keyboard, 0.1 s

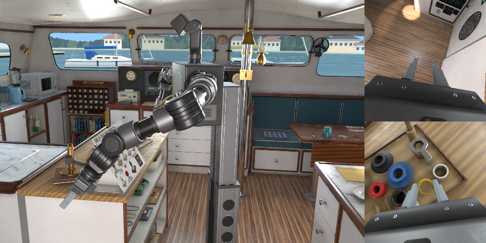R -281 666 2269, -47 77 44, 68 0 73, 38. L -379 516 1009, -64 77 -1, -1 0 100, 37. Camera 707, 0 23 97, 100 -1 0

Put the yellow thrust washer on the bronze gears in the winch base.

R> r5 x9
